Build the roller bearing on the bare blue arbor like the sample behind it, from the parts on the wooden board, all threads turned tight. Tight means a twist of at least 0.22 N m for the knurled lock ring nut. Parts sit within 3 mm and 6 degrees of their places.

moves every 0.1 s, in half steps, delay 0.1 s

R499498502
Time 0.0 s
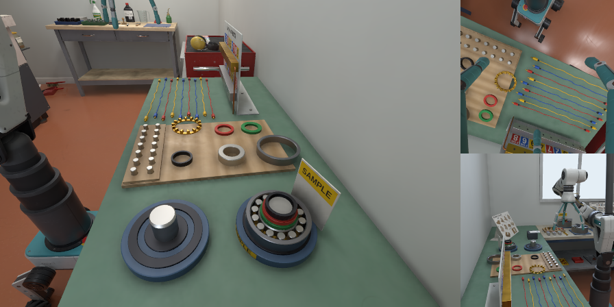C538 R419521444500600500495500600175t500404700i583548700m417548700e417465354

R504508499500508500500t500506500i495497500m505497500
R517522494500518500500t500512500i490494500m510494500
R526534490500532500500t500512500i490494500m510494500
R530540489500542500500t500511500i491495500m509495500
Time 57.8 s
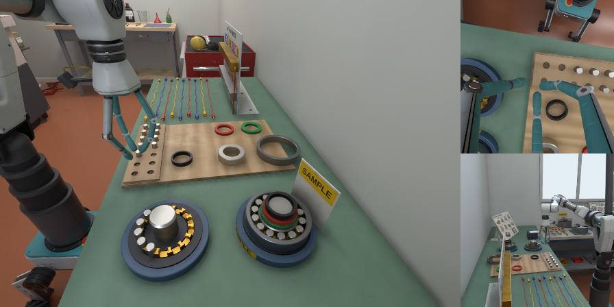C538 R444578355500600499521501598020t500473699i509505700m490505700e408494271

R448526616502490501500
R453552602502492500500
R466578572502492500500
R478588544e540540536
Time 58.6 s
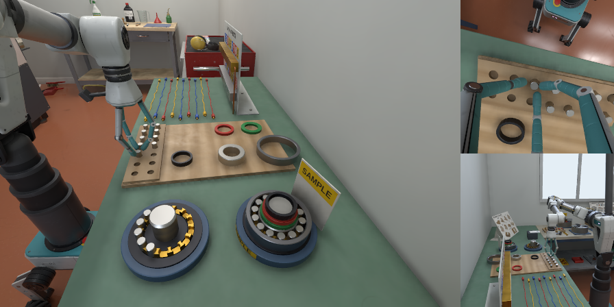C538 R435596377500600500513500599020t500473699i509505700m490505700e424497290

hold
hold
Rt500507500i496498499m504498499
hold
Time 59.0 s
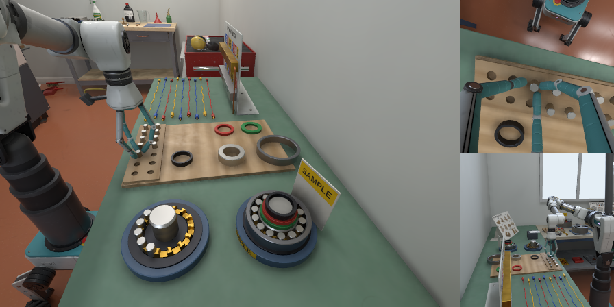C538 R435597377500600500513500599020t500473699i509505700m490505700e424498290

Rm504498500
Ri498499500
Rt500502500i497498500m503498500
Rt500503500i496497500m504498499
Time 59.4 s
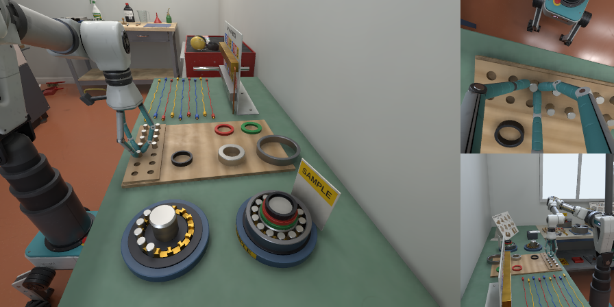C538 R435597377500600500513500599012t500479699i507504700m493504700e424498290

Rt500504500i495497499m505497499
Rt500504500i494496498m505497498
Rt500505499i494496497m505496497
hold
hold
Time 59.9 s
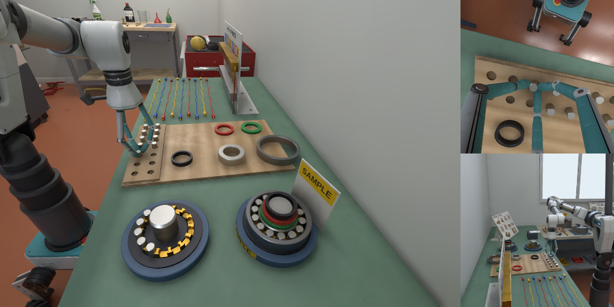C538 R435597377500600500513500599010t500480700i506504700m494504700e424498290

hold
R499480502
R498458500
R503424495500498500500
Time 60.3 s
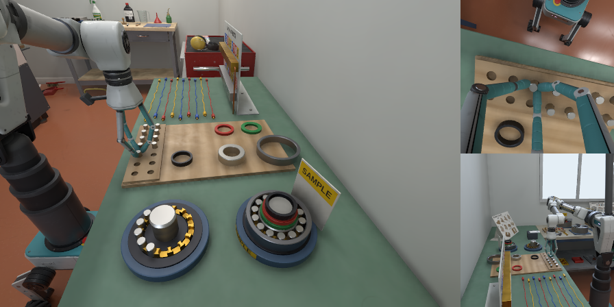C538 R435597377500600500513500599010t500480700i506504700m494503700e424498290

R507400486500496500500
R519396458500494500500e453464452
R533408430500492500500e443476434
R548438402498490500500e439498418
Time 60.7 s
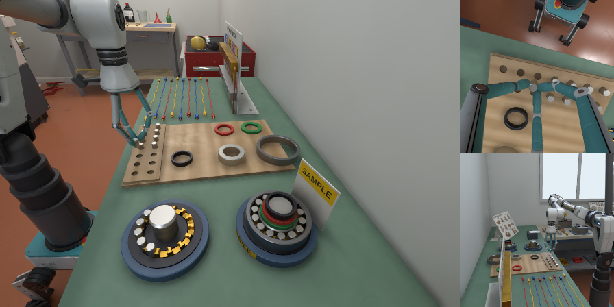C538 R436583375500600500512500599010t500480700i506504700m494503700e420492287

R556468384498490500500e437520410
R562486374498490500500
R562496372498490500500
R562496372498490500500
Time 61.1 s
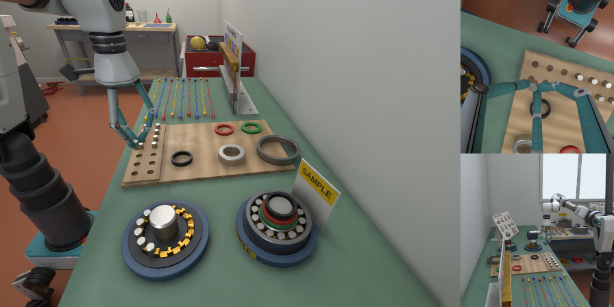C538 R445576357500600501506499600010t500480700i506504700m494503700e410493273

R562498372498490499500e446540437
R564498371498490499500e448534445
R564498371500490498500e451532452
R564496371500490498500e458528461
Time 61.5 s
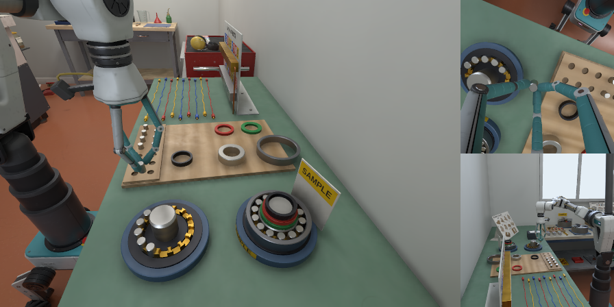C538 R455576336500600500500500600010t500480700i506504700m494503700e401500262

R562498372498492500500e463528466
R562506372498492499500e471524474
R557518379498492499500
R545544407498492499500
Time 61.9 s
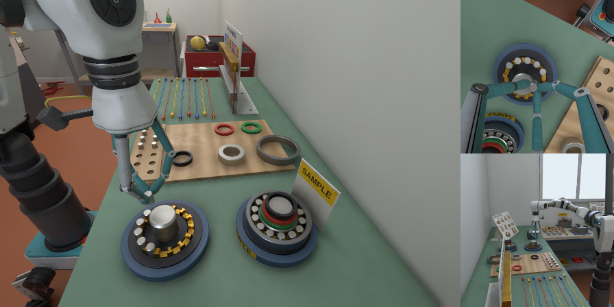C538 R466576315499600501495499600010t500480700i506504700m494503700e395504257

R528568438498492499500
R513572470
R503558489
R500532498
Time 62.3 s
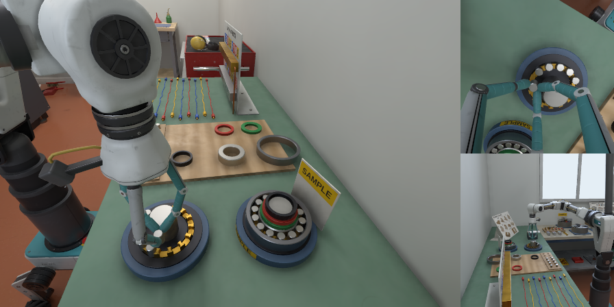C538 R472585302499600500491500600010t500480700i506504700m494503700e393509255

hold
hold
hold
hold
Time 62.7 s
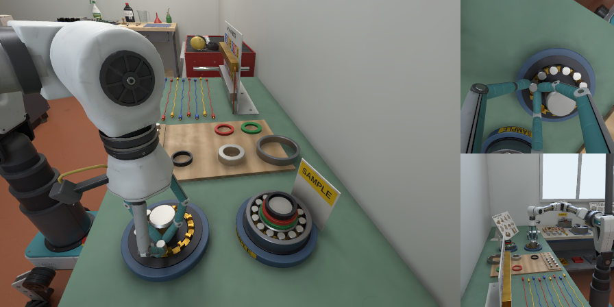C538 R472590301500600500491500600010t500480700i506504700m494503700e393510254

R497498505
R497500505
R497506505
R497512503
R497516503
R499518502
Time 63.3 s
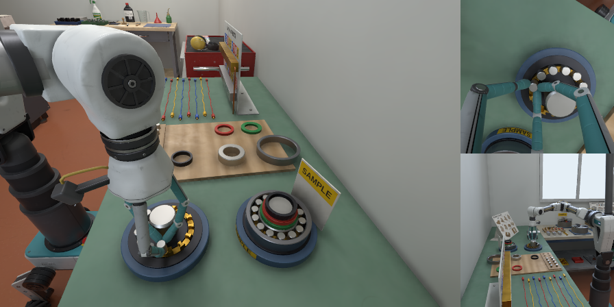C538 R472591302500600500491500600010t500480700i506504700m494503700e394511254

R499512502
hold
hold
hold
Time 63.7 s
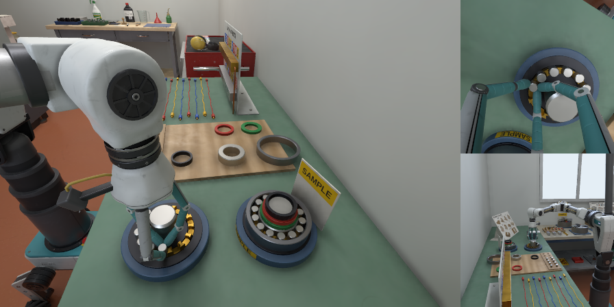C538 R472594302500600500491500600010t500480700i506504700m494503700e394512254

Rt500494499i504502500m496502500
Rt500495499i505503500m495503500
Rt500495499i506504500m494504500
Rt500494500i503501500m498501500
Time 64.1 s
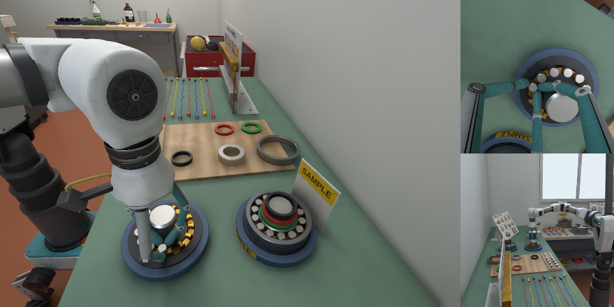C538 R472594302500600500491500600016t500476699i508505700m491505699e394512254

Rt500497500i500499500m501500500
Ri498499500m502499500
Rt500502500
Ri499500500
hold
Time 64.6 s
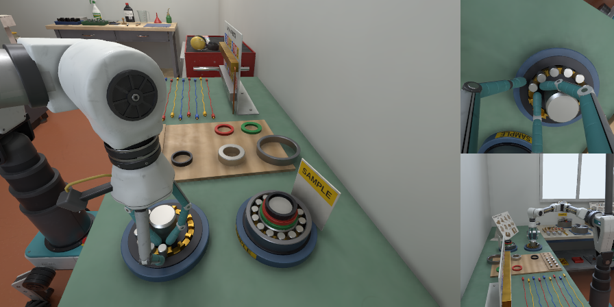C538 R472594302500600500491500600020t500473699i509506700m490506699e394512254

hold
R497466503
R496434507e497476503
R489408530500498500500e499468506
R479408559500496500500e507462513
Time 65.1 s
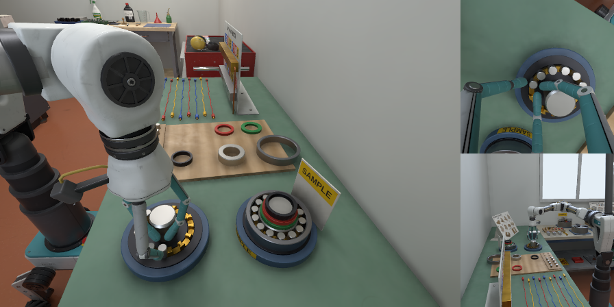C538 R472588302500600500491500600020t500473699i509506700m490506699e393511254

R467434594500494500500e522468522
R459462619500492500500e529472526
R450484635500490500500e537474532
R449494640500490502500e544478539
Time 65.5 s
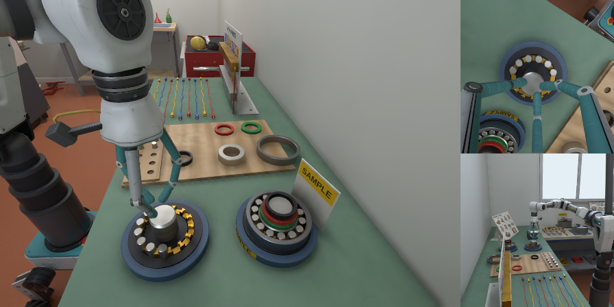C538 R467578316500600500487500599020t500473699i509506700m490506699e396505257

R450496642500490502500e548474544
R449498640500490502500e553478551
R448498642502490500500e553472557
R448498642502490500500
